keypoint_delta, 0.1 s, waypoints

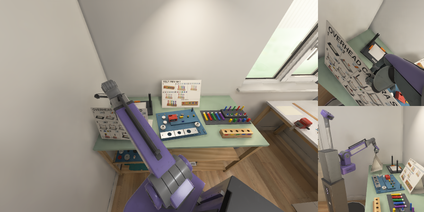R -291 554 535, 4 95 -32, -13 32 94, 0, tips 16 41 121, 23 55 121, 5 51 122, -8 29 67, -18 29 63. Base. Head -49 44. Camera 1667, 0 69 73, 100 0 0

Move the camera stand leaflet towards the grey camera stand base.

R498504501508499502505499501t503524487i499493497m500486492r500500498l501500502 B500500500
